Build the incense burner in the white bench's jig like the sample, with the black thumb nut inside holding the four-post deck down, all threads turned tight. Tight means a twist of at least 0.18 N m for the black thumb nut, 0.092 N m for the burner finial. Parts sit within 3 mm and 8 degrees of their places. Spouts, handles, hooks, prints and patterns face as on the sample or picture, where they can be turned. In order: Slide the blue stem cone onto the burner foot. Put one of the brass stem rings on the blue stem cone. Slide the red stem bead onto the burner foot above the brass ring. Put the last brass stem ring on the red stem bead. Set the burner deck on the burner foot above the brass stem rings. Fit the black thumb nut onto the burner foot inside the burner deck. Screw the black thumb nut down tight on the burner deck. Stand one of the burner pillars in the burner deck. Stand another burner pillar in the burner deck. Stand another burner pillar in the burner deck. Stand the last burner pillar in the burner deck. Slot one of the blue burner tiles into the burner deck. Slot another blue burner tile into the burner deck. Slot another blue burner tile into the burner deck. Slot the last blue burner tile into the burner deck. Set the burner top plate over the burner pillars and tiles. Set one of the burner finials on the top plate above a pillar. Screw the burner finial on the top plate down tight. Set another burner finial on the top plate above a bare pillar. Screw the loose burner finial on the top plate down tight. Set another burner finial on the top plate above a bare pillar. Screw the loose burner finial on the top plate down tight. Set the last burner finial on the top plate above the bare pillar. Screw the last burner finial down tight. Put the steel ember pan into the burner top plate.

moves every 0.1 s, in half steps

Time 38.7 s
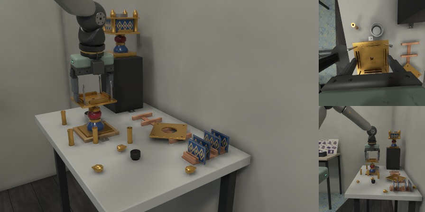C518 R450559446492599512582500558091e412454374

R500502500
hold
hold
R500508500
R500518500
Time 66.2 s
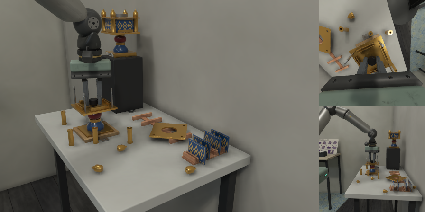C518 R450564447500600500401500485024e391459395

R500500500500606500500e470512524
R500500500500606500500
R500500500500606500500
R500500500500572500500
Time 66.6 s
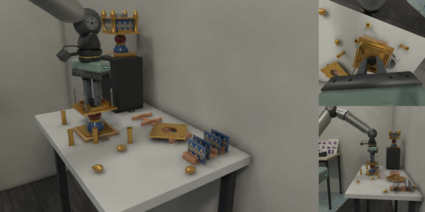C518 R450564447500600500420500560024e385462400

R500500500500528500500
hold
hold
R500500500500502500511
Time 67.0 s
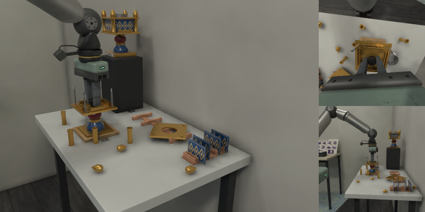C518 R450564447500600500428500569024e384463401

hold
hold
hold
R500500500500484500500
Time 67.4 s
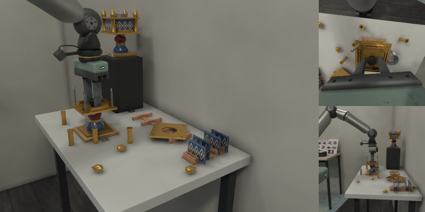C518 R450564447500600500427500568035e384463401

R500500500500444500500
R500500500500412500500
R500500500500400500500
R500500500500398500500
